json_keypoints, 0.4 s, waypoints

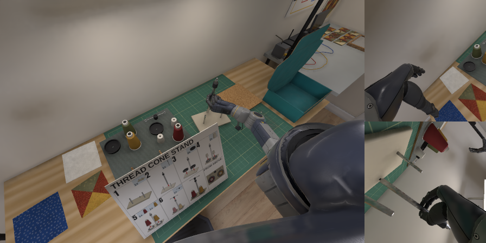R 570 -398 157, 99 -13 0, 13 99 0, 9, tips 16 34 124, 24 59 125, 7 58 125, -10 43 56, -22 42 51. L 443 380 370, 0 0 -100, -100 0 0, 96, tips 15 12 123, 21 -106 124, 4 -106 125, -13 -107 122, -28 -104 102. Base. Head -23 54. Camera 100 -28 739, 54 -23 -81, -39 -92 0
{"right": {"points": [451.4, -382.1, 157.3, 568.5, -411.9, 156.9, 572.2, -383.4, 156.8], "thumb": [16.0, 34.5, 124.2], "index": [24.0, 58.6, 125.3], "middle": [6.9, 57.9, 125.2], "ring": [-9.8, 43.3, 55.6], "little": [-22.2, 42.0, 50.8]}, "left": {"points": [443.8, 379.9, 490.4, 385.4, 379.7, 370.6, 501.4, 379.7, 370.2], "thumb": [15.1, 12.0, 123.1], "index": [21.1, -105.7, 124.2], "middle": [4.0, -106.2, 125.3], "ring": [-12.5, -106.9, 121.5], "little": [-28.1, -104.4, 102.2]}, "base": [0.0, 0.0, 0.000], "head": [-0.399, 0.948]}

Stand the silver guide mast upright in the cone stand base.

{"right": {"points": [451.1, -381.5, 150.6, 568.8, -407.0, 150.1, 571.4, -387.2, 150.0], "thumb": [15.7, 50.1, 118.7], "index": [21.7, 50.2, 122.6], "middle": [6.1, 49.9, 121.0], "ring": [-9.9, 43.5, 55.4], "little": [-21.9, 42.0, 51.0]}, "left": {"points": [443.7, 380.6, 490.2, 385.3, 380.5, 370.4, 501.3, 380.4, 370.1]}, "base": [-0.1, -0.1, 0.000], "head": [-0.396, 0.947]}
